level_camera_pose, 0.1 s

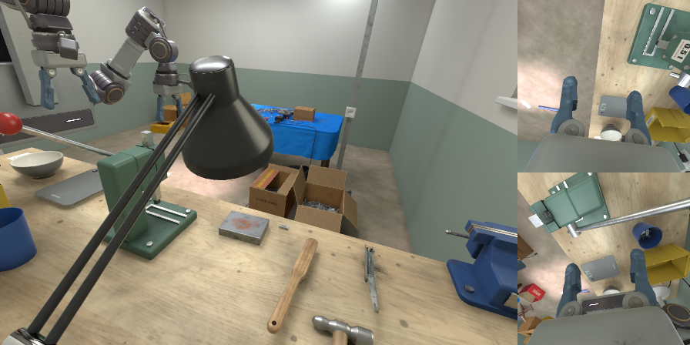R -380 106 516, 0 100 0, -47 0 -88, 72. L -260 184 748, 0 100 0, -47 0 -88, 72. Base. Camera 1356, 2 44 90, 100 -5 0
R405527379500600500453500412072 L435546437500600500453500412072 B500500500

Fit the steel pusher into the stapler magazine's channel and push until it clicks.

B522538453
